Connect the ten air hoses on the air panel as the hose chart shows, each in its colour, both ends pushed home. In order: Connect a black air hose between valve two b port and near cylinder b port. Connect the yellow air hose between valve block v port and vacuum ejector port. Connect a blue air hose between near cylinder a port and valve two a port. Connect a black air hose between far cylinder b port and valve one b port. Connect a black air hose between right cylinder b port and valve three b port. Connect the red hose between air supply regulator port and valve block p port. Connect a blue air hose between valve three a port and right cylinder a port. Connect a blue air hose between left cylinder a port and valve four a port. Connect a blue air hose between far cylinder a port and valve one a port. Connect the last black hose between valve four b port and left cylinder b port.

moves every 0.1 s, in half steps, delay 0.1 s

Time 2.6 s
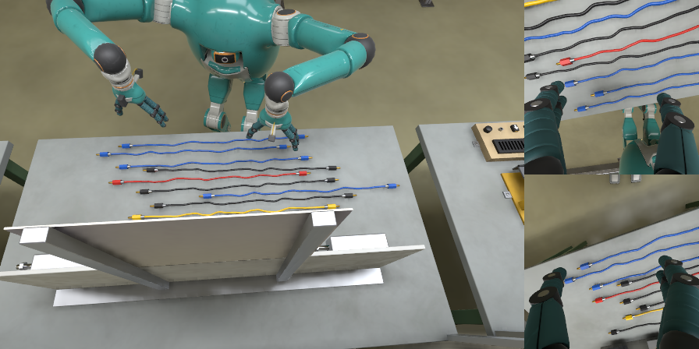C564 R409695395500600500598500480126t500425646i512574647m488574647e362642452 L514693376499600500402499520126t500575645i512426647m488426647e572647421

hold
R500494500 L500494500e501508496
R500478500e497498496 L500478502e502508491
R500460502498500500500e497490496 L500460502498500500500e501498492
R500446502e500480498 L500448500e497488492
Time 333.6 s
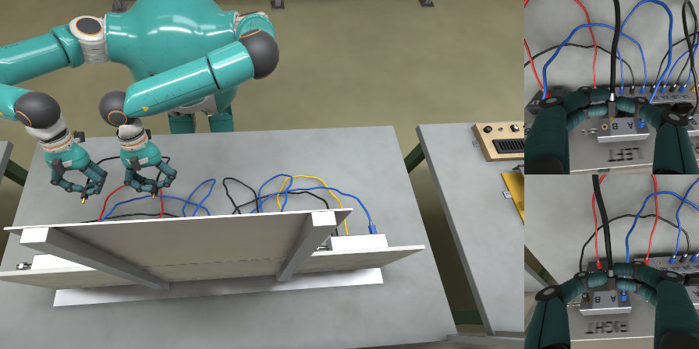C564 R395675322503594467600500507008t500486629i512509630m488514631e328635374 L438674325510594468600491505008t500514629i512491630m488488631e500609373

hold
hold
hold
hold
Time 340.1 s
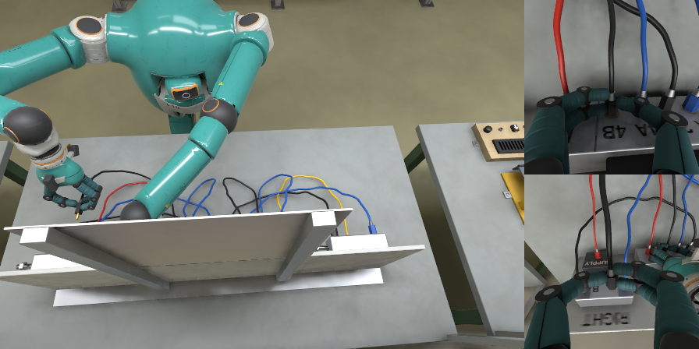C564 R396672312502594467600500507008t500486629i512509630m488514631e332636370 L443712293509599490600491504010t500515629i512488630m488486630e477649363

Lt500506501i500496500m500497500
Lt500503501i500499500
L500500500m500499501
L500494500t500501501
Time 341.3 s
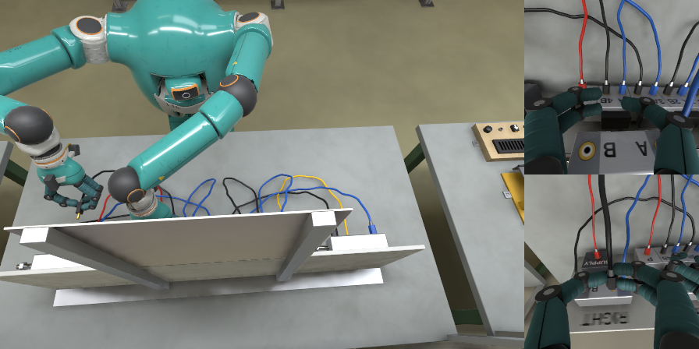C564 R397672312503594467600500507008t500486629i512509630m488514631e333636369 L444688302509599485599493511023t500521630i512480631m488481631e489630364

R547482499 L522414553492486499500
R567482500502498500500 L533424559490484500500
R584490501 L548442562490482502500
R594492501502500500500 L567478557490484502500
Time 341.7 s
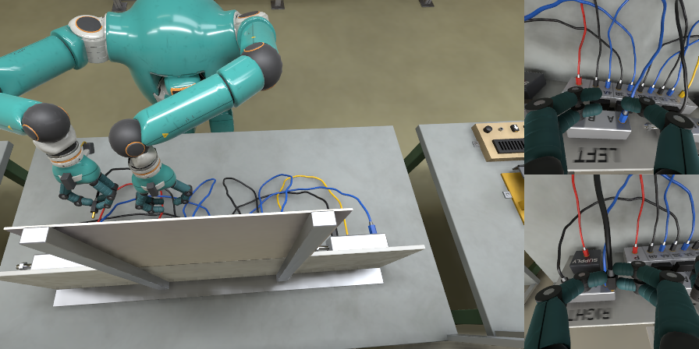C564 R408669312503595468600500508008t500486629i512509630m488514632e341634364 L451670314510597478597495523023t500521630i512480631m488481631e502614370

R598496500 L579516551490484502500e590478534
R598504500502500502500e584490472 L581544542492484501500e583492531
R591514499e580492479 L574550535492486499500
R562538495 L562546529492488499500
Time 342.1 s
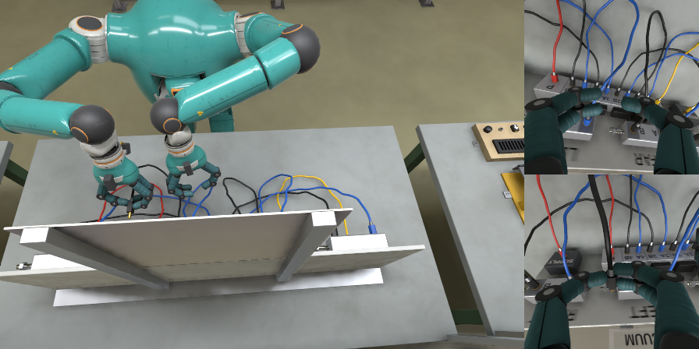C564 R429669312502595469600501508008t500486629i512509630m488514632e358633357 L467675324512595472594498535023t500521630i512480631m488481631e521608377

R528562487502500500500 L547542522494490501500
R505560473 L531532515498494500500
R498540466 L518516507
R497522472 L509506504500498500500
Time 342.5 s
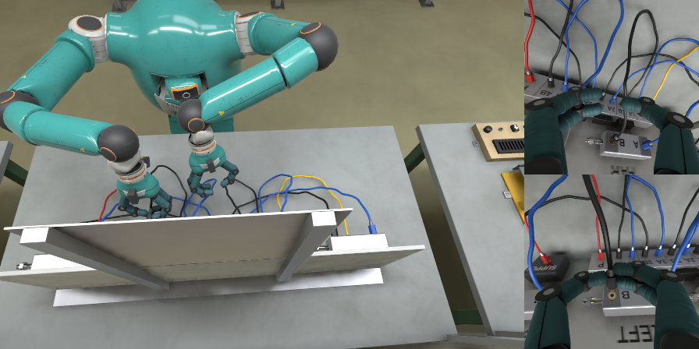C564 R435680308502595470600500508008t500486629i512509630m488514632e366637354 L476682329514594469591500541023t500521630i512480631m488481631e531610381

R499510482
R500502490 L500500500
R501502494
hold
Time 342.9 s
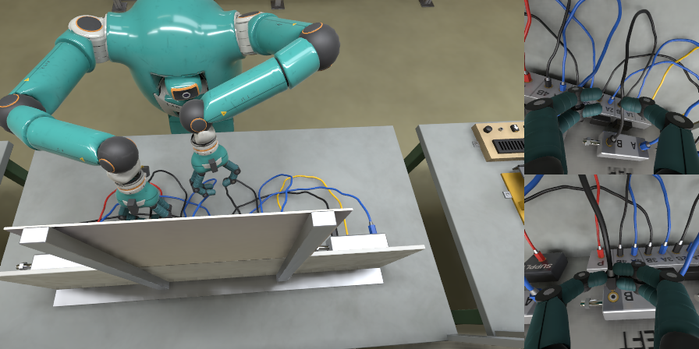C564 R435682304502595470600500508008t500486629i512509630m488514632e367639354 L477683329514594469591500541023t500521630i512480631m488481631e532610381

hold
hold
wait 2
R500498490
R502496479
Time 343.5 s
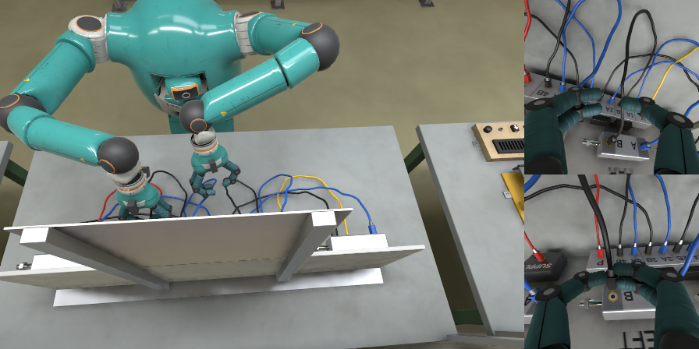C564 R435682304502595470600500508008t500486629i512509630m488514632e367639354 L477683329514594469591500541023t500521630i512480631m488481631e532610381

R502498477
R501502482
R501506484
R501508482
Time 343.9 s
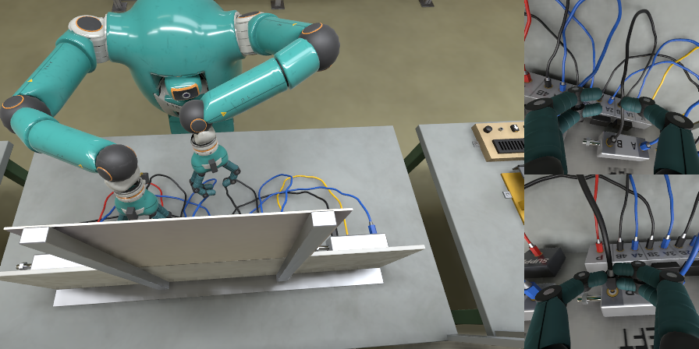C564 R436682299502595470600500508008t500486629i512509630m488514632e370640353 L477683329514594469591500541023t500521630i512480631m488481631e532610381

R501506484
R502500487
R501498492
R501498494t500515491i500488493m500485492
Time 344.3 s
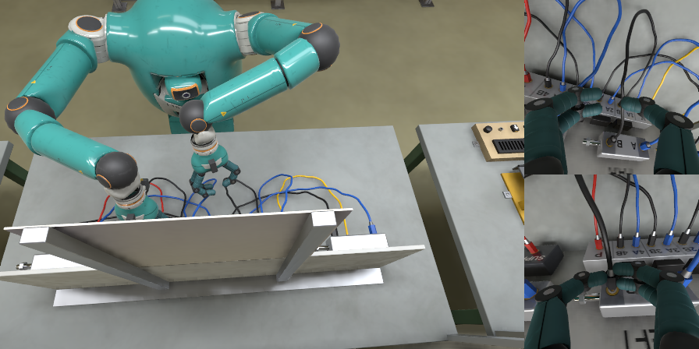C564 R436683296502595470600500508008t500486629i512509630m488514632e372640353 L477683329514594469591500541023t500521630i512480631m488481631e532610381

R501498494t500517489i500486492m500484491
Rt500518488i500485491m500482490
Rt500519487i500484491m500482489
hold
Rt500520486
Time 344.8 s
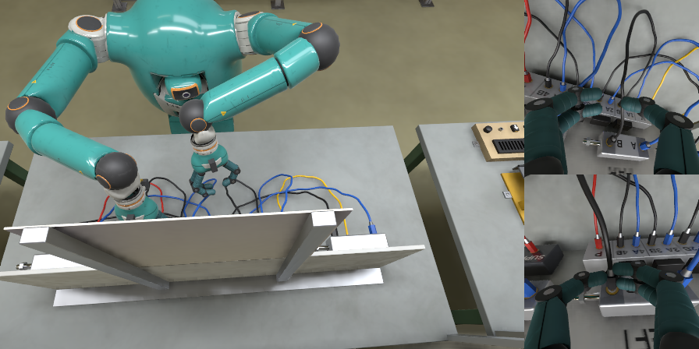C564 R436683296502595470600500508008t500486630i512509630m488513632e372640353 L477683329514594469591500541023t500521630i512480631m488481631e532610381

R501498492
R501498486
R501498482
R501498484
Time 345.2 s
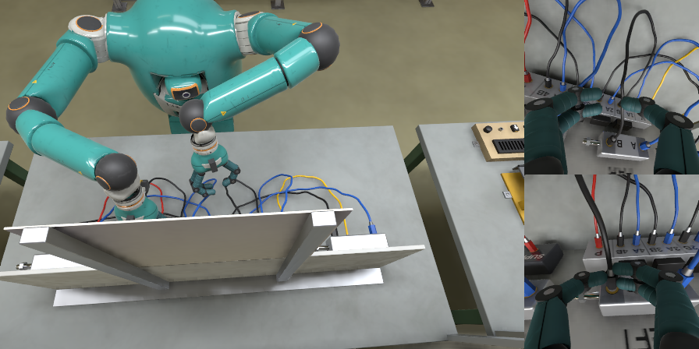C564 R436683295502595470600500508008t500486630i512509631m488513632e373640353 L477683329514594469591500541023t500521630i512480631m488481631e532610381

R503498481
R502498477
hold
hold
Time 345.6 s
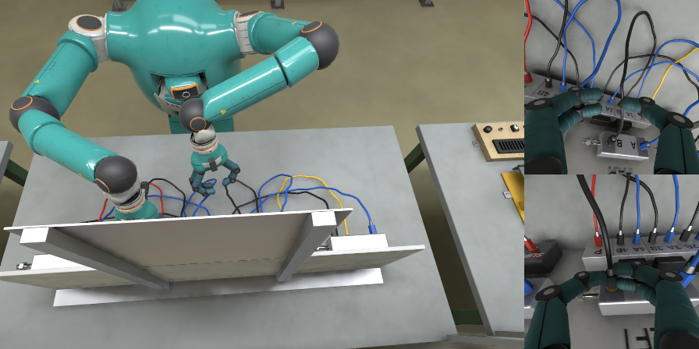C564 R436683294502595470600500508008t500486630i512509631m488513632e374640353 L477682330514594469591500541023t500521630i512480631m488481631e532610381

hold
R501498484
R503496481
hold
hold
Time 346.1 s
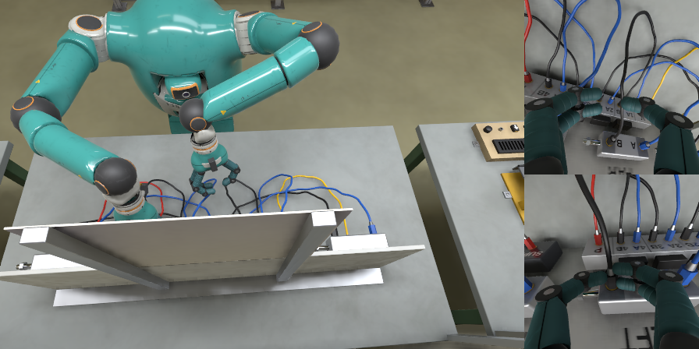C564 R436683293502596471600501508008t500486630i512509631m488513632e375641353 L477682330514594469591500541023t500521630i512480631m488481631e532610381

hold
R501496494
R501496504
R501498506
hold
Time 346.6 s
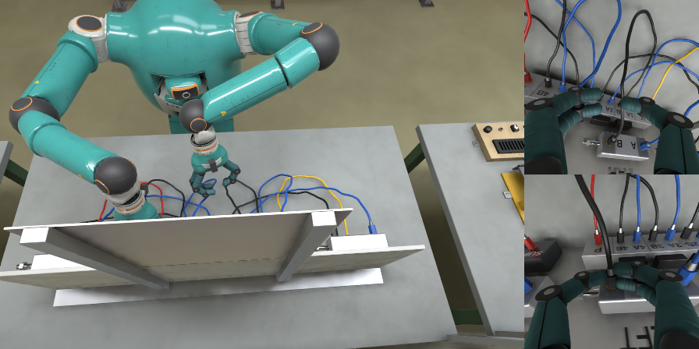C564 R436683293502595470600500507008t500486630i512509631m488513632e374640353 L477683329514594469591500541023t500521630i512480631m488481631e532610381

hold
R501498504502500500500
hold
hold
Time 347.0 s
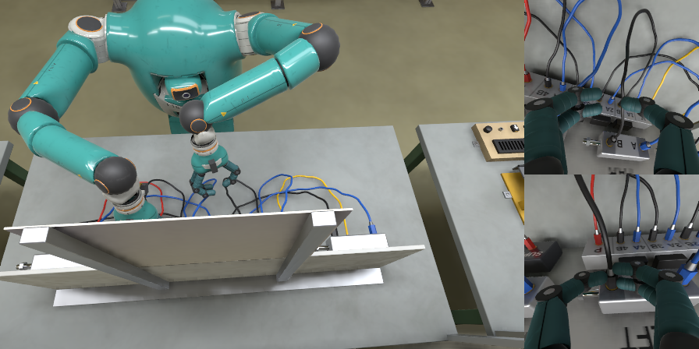C564 R436683293502595470600500507008t500486630i512509631m488514632e374640353 L477683329514594469591500541023t500521630i512480631m488481631e532610381

Ri500484490m500481488
Rt500514490i500490493m500486491
Rt500503497i500502497m500497496
Rt500494500i500510499m500505498
Rt500493501i500510500m500506499
Rt500492501i500509501m500507500
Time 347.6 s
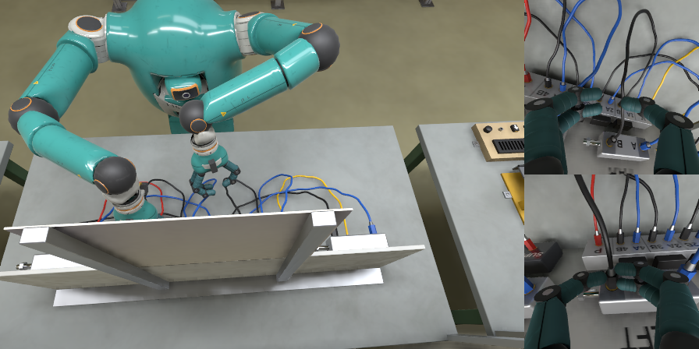C564 R436683294502596471600500507014t500484629i512514630m488515630e374640353 L477683329514594469591500541023t500521630i512480631m488481631e532610381

Rt500497500i500504501m500503500
hold
hold
hold
R501490504t500493500i500507500m500508500
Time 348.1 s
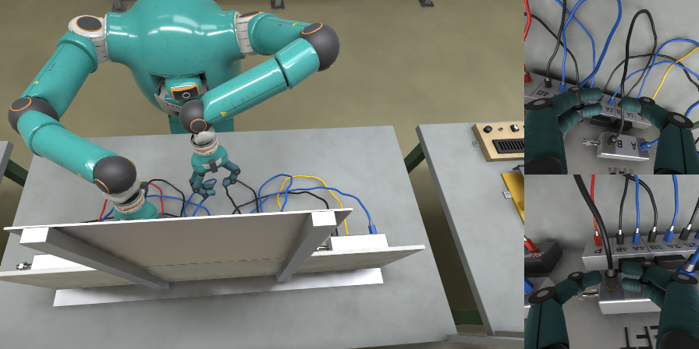C564 R436683294502596470600500507024t500479630i512520631m488520630e374640353 L477683329514594469591500541023t500521630i512480631m488481631e532610381

R499478506t500491501i500509500m500509500
R499458514m500508500
R495446527t500496500e487466508
R488452557498500500500e463468511
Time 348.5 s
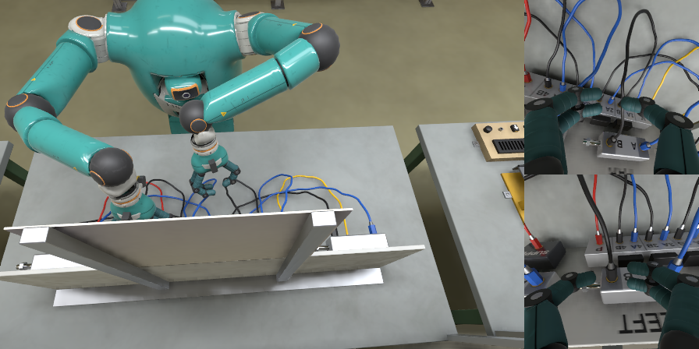C564 R436676297502595470600500508040t500471630i512528631m488528631e373638353 L477683329514594469591500541023t500521630i512480631m488481631e532610381

R482470587498500500500e443482513
R472486599498500498500e430488517
R464494602498500498500
R458502603498500500500
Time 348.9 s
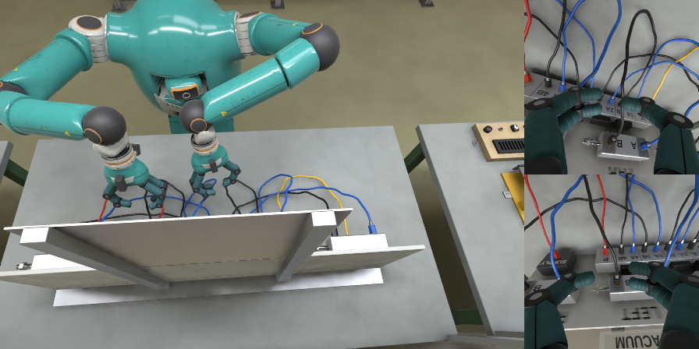C564 R431670315503595468600500507042t500470630i512529631m488529631e362633356 L477683329514594469591500541023t500521630i512480631m488481631e532610381

R457502599
R463500584500500500500
R470500569500500500500
R480502546
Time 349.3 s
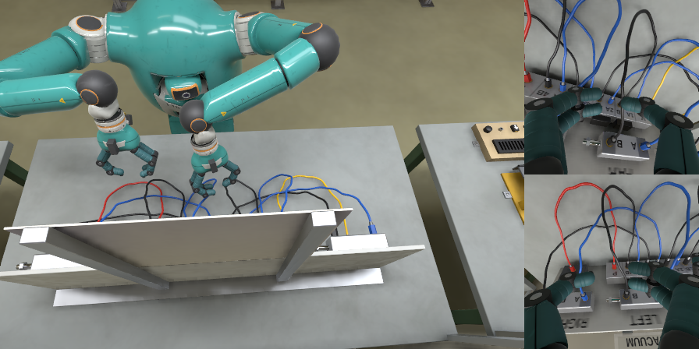C564 R422670334503594466600500508042t500470630i512529631m488529631e349632361 L477683329514594469591500541023t500521630i512480631m488481631e532610381

R489500527
R494500513
hold
R500500500500500500500
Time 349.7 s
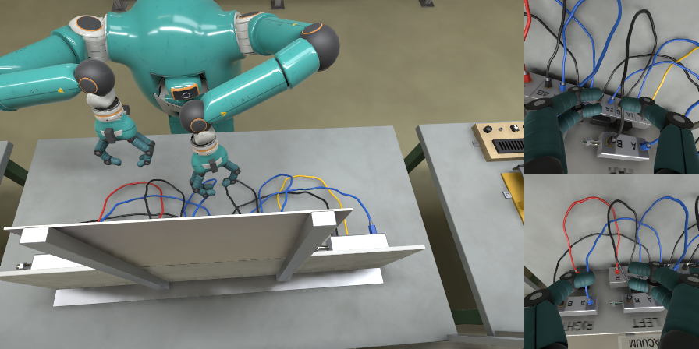C564 R420670340503594466600500508042t500470630i512529631m488529631e345631363 L477683329514594469591500541023t500521630i512480631m488481631e532610381

hold
L500500502t500504500i500496500m500496500
L503496506500504500500t500510500i500491500m500490500
L508490511500508500500t500509500m500491500
L514480522500514500500
L522470532500520500500
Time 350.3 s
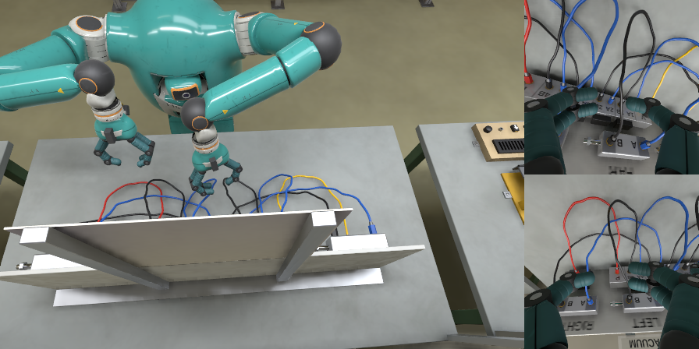C564 R420670340503594466600500508042t500470630i512529631m488529631e345631363 L478682330513594469592500539038t500528630i512473631m488473631e534610382

L528462544500526500500
L533458549500530500500
L531460545500528500500
L525466538500522500500
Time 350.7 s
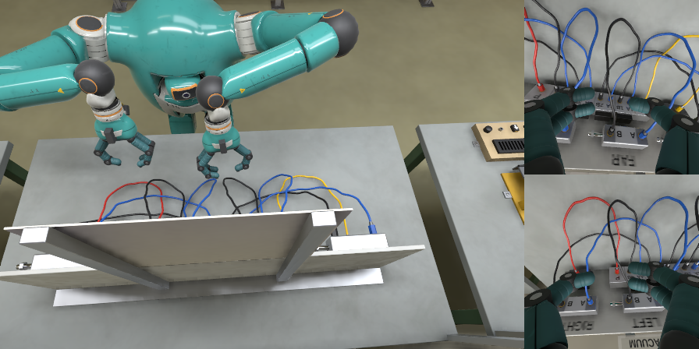C564 R420670340503594466600500508042t500470630i512529631m488529631e345631363 L483674339507594466598500521042t500531630i512471631m488471631e545609392

L515476526500516498500
L509488515502510498500
L505494505
hold
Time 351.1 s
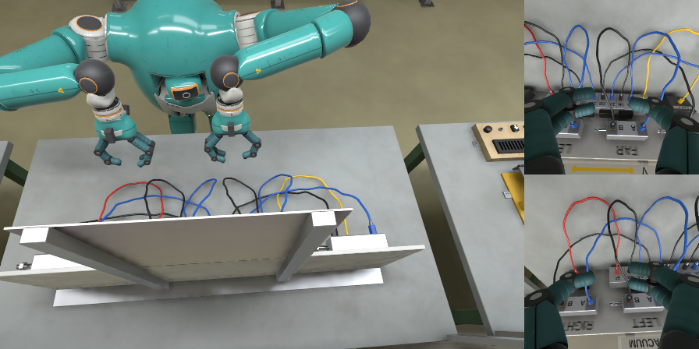C564 R420670340503594466600500508042t500470630i512529631m488529631e345631363 L487669345503594466600500508042t500531630i512471631m488471631e551609399

hold
hold
hold
hold
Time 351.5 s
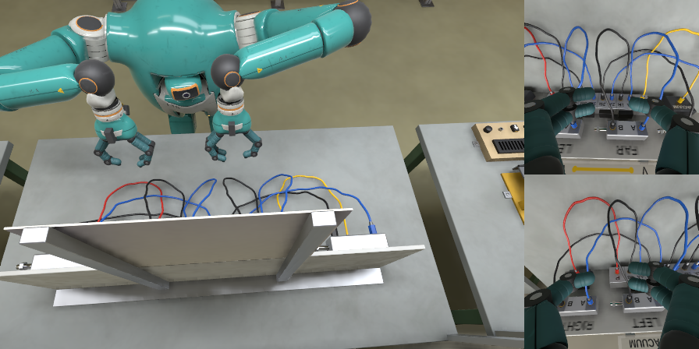C564 R420670340503594466600500508042t500470630i512529631m488529631e345631363 L487668345503594466600500507042t500531630i512471631m488471631e552609399

hold
hold
hold
hold
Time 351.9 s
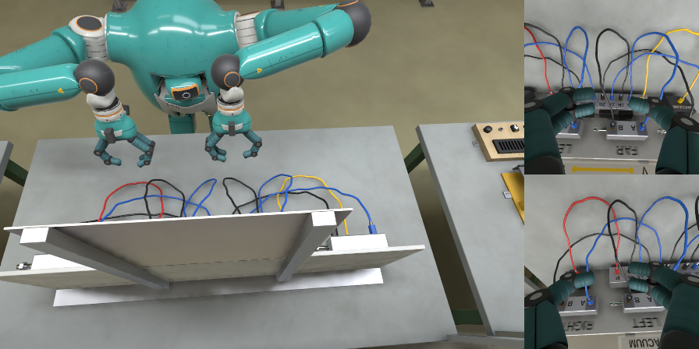C564 R420670340503594466600500508042t500470630i512529631m488529631e345631363 L487668345503594466600500508042t500531630i512471631m488471631e551609399

done
